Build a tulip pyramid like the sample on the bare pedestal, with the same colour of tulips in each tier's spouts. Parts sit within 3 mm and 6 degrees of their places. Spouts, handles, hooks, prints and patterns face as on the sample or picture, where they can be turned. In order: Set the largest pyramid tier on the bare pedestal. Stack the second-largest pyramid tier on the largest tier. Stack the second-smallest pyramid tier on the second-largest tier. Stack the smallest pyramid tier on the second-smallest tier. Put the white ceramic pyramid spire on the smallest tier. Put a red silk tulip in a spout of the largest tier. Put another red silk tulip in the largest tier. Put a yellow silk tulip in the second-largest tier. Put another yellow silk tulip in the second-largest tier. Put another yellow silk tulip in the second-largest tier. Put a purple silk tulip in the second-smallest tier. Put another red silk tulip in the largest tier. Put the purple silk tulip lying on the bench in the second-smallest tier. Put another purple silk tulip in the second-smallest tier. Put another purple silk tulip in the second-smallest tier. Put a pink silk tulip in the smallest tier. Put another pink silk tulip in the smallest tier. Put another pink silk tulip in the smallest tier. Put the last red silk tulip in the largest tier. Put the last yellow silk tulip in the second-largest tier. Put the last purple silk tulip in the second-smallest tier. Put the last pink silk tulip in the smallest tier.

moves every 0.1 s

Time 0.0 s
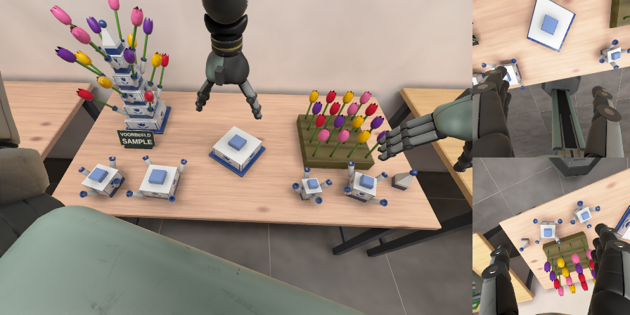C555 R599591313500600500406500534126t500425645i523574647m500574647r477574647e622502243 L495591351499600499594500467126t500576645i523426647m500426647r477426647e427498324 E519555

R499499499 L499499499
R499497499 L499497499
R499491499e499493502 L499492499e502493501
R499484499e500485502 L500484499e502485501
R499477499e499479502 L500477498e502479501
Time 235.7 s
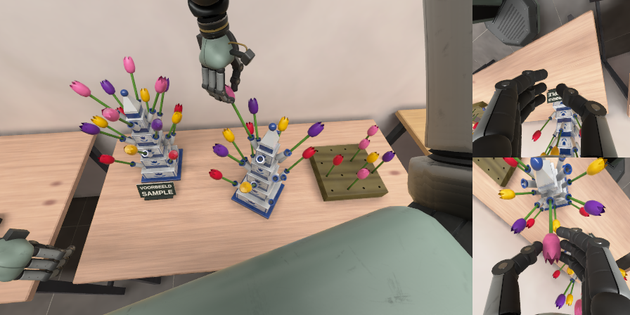C555 R495587362516599501438511422026t500478645i523517646m500521648r477516646e546494322 L390640273521596517412511546014t500516645i523485646m500485647r477485647e359553191 E481555

R509514496
R509513496
R508511496
R506508496
hold
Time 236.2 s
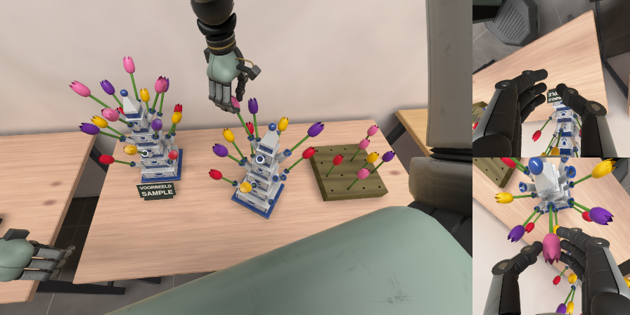C555 R498593361516599502438511422026t500478645i523517646m500521648r477516646e549497324 L390640273521596517412511546014t500516645i523485646m500485647r477485647e359553191 E481555

hold
Rm500495498r500501500
hold
hold
hold
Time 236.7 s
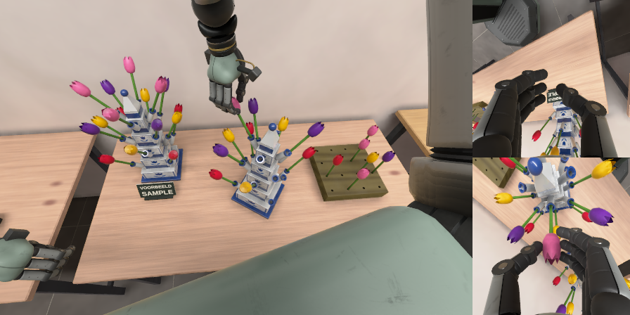C555 R498594361516599502438512422025t500478645i523517646m500521647r477517646e550497324 L390640273521596517412511546014t500516645i523485646m500485647r477485647e359553191 E481555

R502500500
Rr500499500
hold
R502499499
Ri500499500
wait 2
Rt500505499i500499500m500494499r500498500
hold
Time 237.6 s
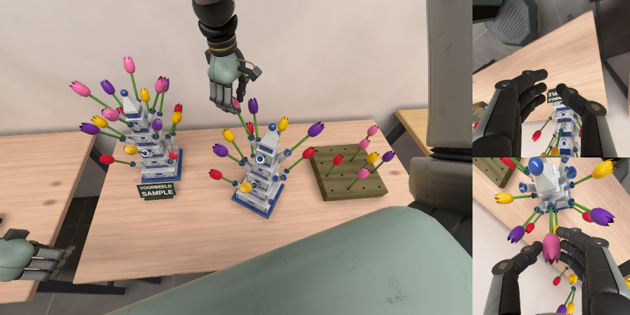C555 R499594361516599502438512422025t500478645i523516646m500521647r477517646e550497324 L390640273521596517412511546014t500516645i523485646m500485647r477485647e359553191 E481555

Rt500505498
Rm500494498r500498499
hold
Rt500503499m500496499r500499500
Rt500501500m500499500r500500501
Rt500499500i500501500m500501500r500501500
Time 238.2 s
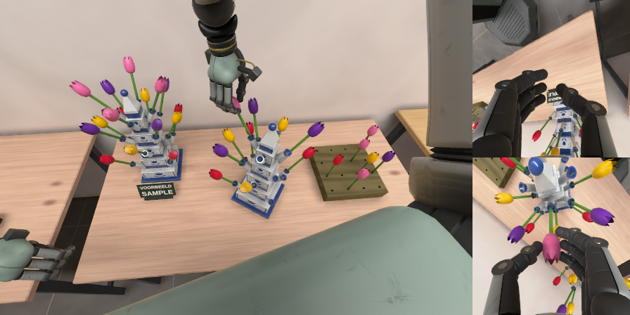C555 R499594361516599502438512422026t500478645i523515646m500521647r477516647e550497324 L390640273521596517412511546014t500516645i523485646m500485647r477485647e359553191 E481555

Rm500501500r500501500
Rt500499500i500502500m500501500r500502500
Rt500499500i500502500m500501500r500502500
Rt500496500i500504500m500504500r500504500
Rt500493500i500510500m500506499r500509500
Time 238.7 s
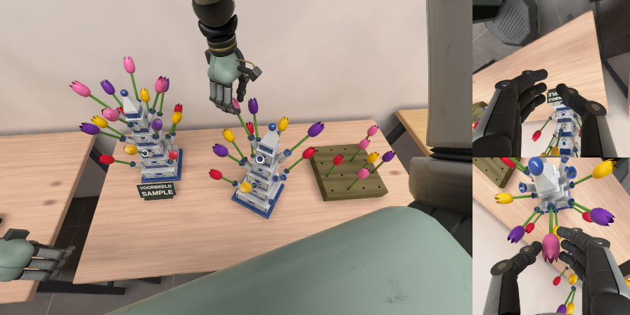C555 R499594361516599502438512422029t500476645i523517646m500523648r477518647e550497324 L390640273521596517412511546014t500516645i523485646m500485647r477485647e359553191 E481555

Rt500491500i500512500m500507499r500511500
Rt500494500
Rt500497500
Rm500501500
hold
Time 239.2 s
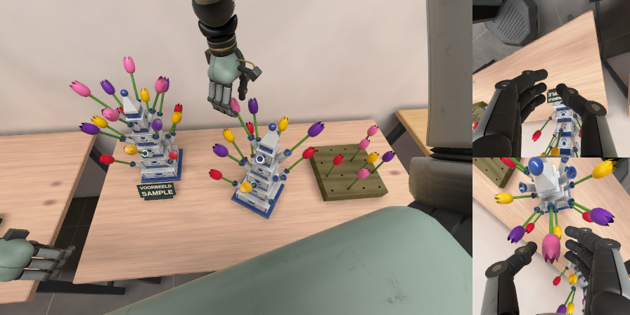C555 R499594361516599502438512422044t500468645i523529646m500530647r477530647e550497324 L390640273521596517412511546014t500516645i523485646m500485647r477485647e359553191 E481555

hold
R498492501
R495483504
R495476508501501501500
R502475511501502502500
